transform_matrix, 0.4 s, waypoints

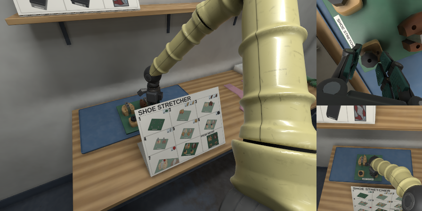R 681 -350 79, -1 -1 -100, 68 -73 0, 43. Base. Head -31 39. Camera 123 -44 638, 66 -40 -63, -51 -86 0
matrix: 0.733 0.680 -0.007 0.681 0.680 -0.733 -0.006 -0.350 -0.009 0.000 -1.000 0.079; gripper: 0.043
base: 0.000 0.000 0.000
head: -0.540 0.686

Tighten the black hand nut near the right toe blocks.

matrix: -0.080 0.997 -0.003 0.681 0.997 0.080 -0.006 -0.350 -0.006 -0.003 -1.000 0.079
